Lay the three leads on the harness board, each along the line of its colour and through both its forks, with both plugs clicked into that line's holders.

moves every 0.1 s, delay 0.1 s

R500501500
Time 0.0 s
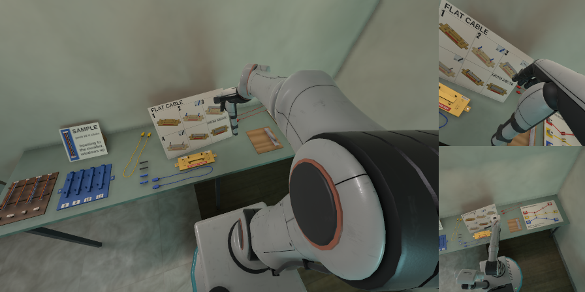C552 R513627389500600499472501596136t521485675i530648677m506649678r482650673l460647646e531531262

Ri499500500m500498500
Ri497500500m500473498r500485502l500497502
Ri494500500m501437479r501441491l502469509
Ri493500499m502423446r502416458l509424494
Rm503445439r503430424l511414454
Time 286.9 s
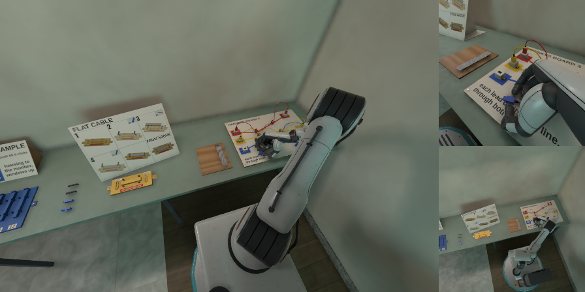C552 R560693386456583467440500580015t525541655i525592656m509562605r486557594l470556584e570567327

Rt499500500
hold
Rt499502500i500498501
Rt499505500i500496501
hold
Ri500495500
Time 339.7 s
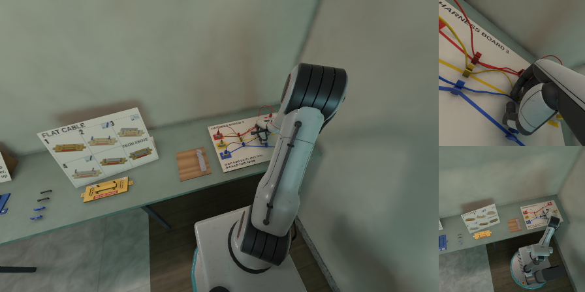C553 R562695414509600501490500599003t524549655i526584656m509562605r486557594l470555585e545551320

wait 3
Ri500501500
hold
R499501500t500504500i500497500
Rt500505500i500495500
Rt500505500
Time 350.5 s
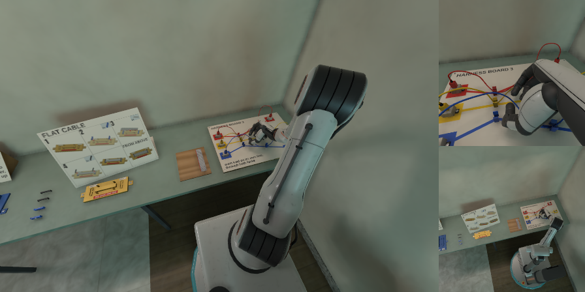C553 R543686408444582511518500598007t524547655i525588657m509562605r486557594l470556585e551550317

Ri500495500
Rt500501500i500495500
Rt500502500i500495500
Rt500503500i501495500
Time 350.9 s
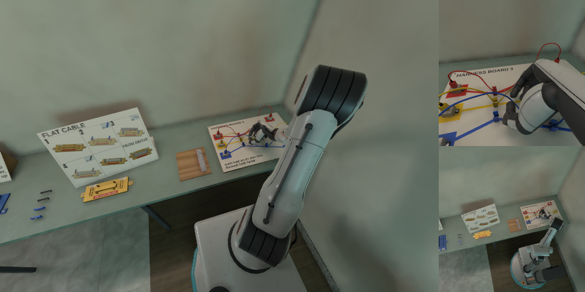C553 R543686408444582511518500598002t524549655i525582657m509562605r486557594l470556585e551550317

Rt500504500i501495500
Rt500504500i501494500
Rt500504500i500495500
Rt500504500i500495499
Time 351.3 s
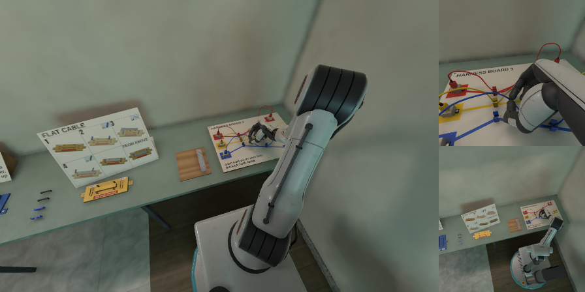C553 R543686408444582511518500598000t524554655i527576657m509562605r486557594l470556585e551550317

R500501499500499499500t500504500i501495499
R498501497499495493500t500505499m499500501
R496501494498490486500t500505499
R493503491498485480500t500506499i500497498
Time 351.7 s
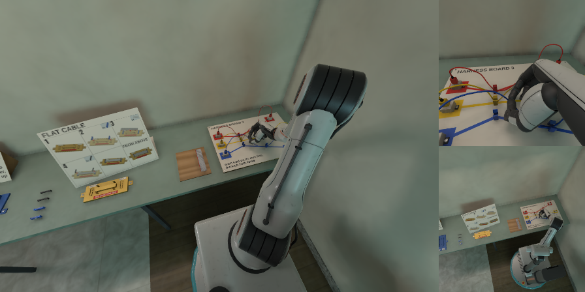C553 R542686406453588505510500599000t524557656i527574658m509562605r486557594l470556585e549549316

R492505488499482476500t500506499
R492505488501481475500t500506499
R493504489502483477500t501503498r500500499
R495504492502488484500t501506496i501493496m500500497r500500497l500500497
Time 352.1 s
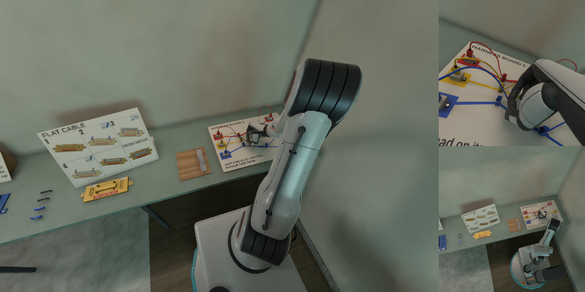C553 R542689401482598498486500599000t524558656i526574658m509562606r486557594l470556585e543545313

R497503496501494492500t502508494i502490494m500499495r500500496l501500496
R499502499501498497500t502509495r500500496
R500502499500500499500m500500495r500500496l501501496
Rm500500495r500500496
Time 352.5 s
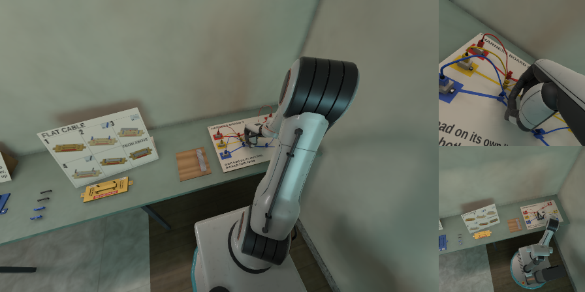C553 R541689400495600499478500597000t524558656i527573657m509561601r486557590l470556581e540543311

Rr500500496l501501497
R500501500m500500496r500501496l500501497
R499503502m500500496r500501496l500501497
R498505503501500499500m500500496r499501496l500501497
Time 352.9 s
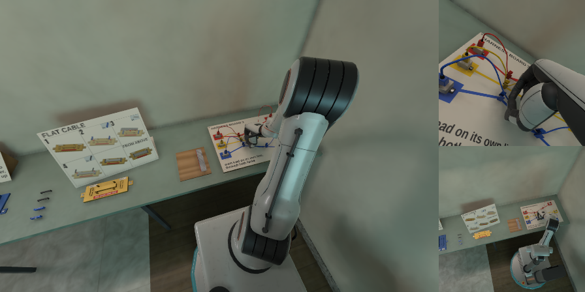C553 R541690400495600498478500598000t524558656i527573657m509562595r486557585l470557576e540543311

R498506502501501498500m500500496r499501496l500501497
R499506500501502497500m500501497
R499507498501502497500m500501497r500502498l500501498
R498508497501501496500m500502498
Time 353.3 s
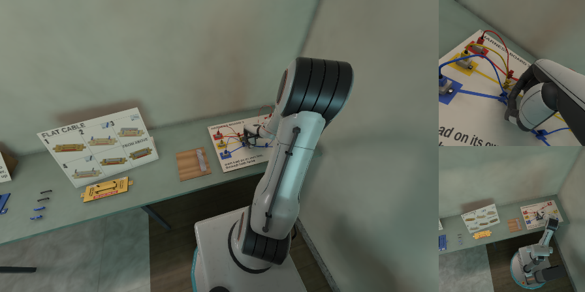C553 R541692401498600500480500598000t524558656i527573657m509562591r486558581l469559573e539544312

R498508498501501496500r500502499
R498506499501501496500r499502499
R500504499
R500502499
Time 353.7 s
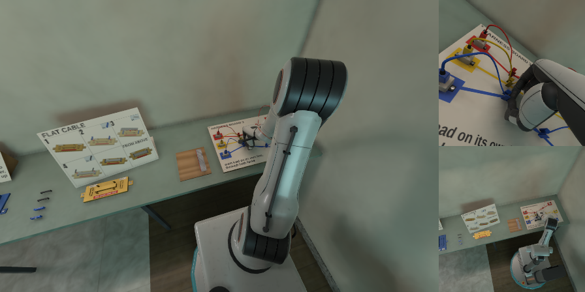C553 R540695400503600501481500598000t524558655i527573657m509564589r486561579l469559572e537545313

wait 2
R501501500t501507496i501493496m500500501r500500501l500500501
R502500500t501498498i500503498m500500503r500497504l501499502
R503500500t501489500i499513499m500498509r500498507l501497506
R503499500t500485502i498517500m500498514r500497512l501497510
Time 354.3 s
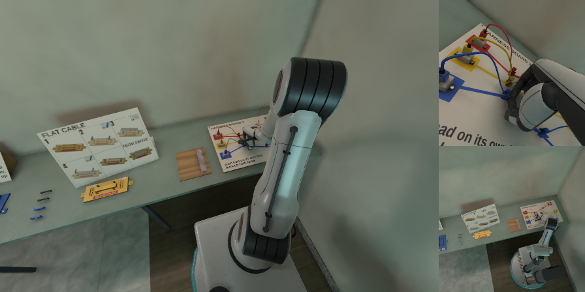C553 R541695400503600501481500598000t524558655i527574657m509564590r486560581l469559573e538545313

R502497500t500488501
R501493500t500494499m500500507r500499506l501499505
R501485500r500500503l501500502
R501478500l501500502
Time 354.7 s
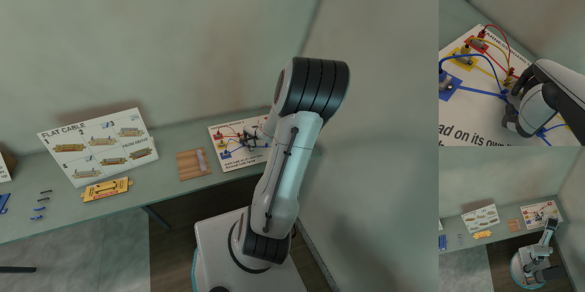C553 R542693400503600501481500598011t524543655i525590657m509561604r486557593l469556583e538544312

R504476498499501503500
R506478496499502507500
R507479495498502509500
R509476492498501510500
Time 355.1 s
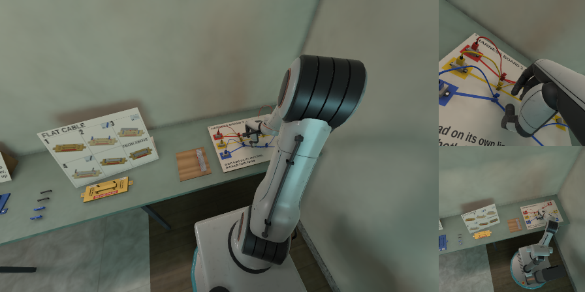C553 R543682400499600501483499598012t525543654i525591657m509562605r486557594l470556585e537540304

R514467486497503512500
R518461480497504514500
R521460476497503516500
R520465476497502515500
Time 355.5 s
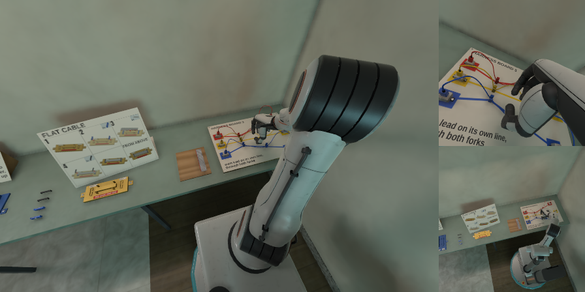C553 R548668394481598498487499599012t525543654i525591657m509562605r486557594l470556585e538537294

R516475481497500512500
R510485487498499508500
R505494494
R501499498499500502500
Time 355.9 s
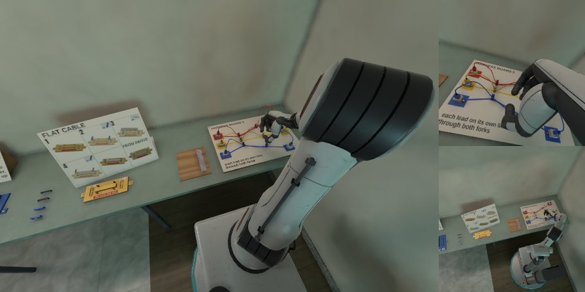C553 R554656386464593496489499599012t525543654i525591657m509562605r486557594l470556585e540535288

R499502500
hold
hold
hold
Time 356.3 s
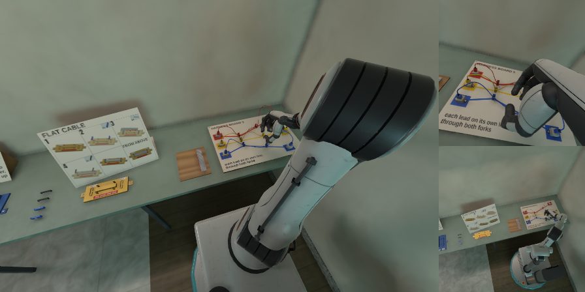C553 R554655385463593496489500599012t525543654i525591657m509562605r486557594l470556585e540535288

hold
hold
hold
hold
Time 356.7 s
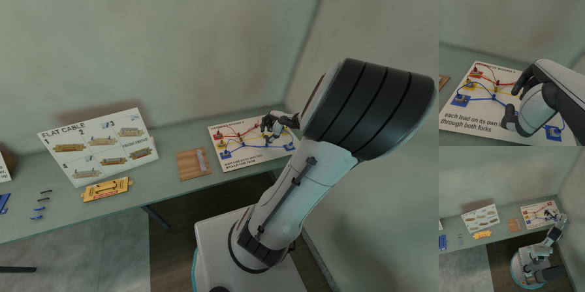C553 R554655385463593496489500599012t525543654i525591657m509562605r486557594l470556585e540535288

hold
hold
hold
hold
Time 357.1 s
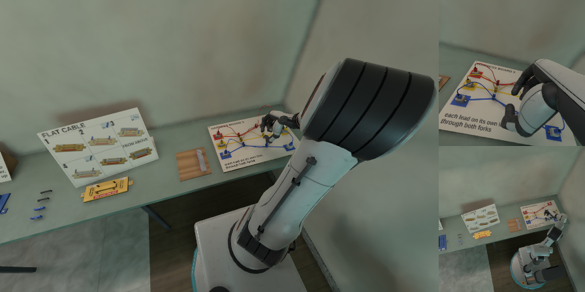C553 R554655385463593496489500599012t525543654i525591657m509562605r486557594l470556585e540535288

done
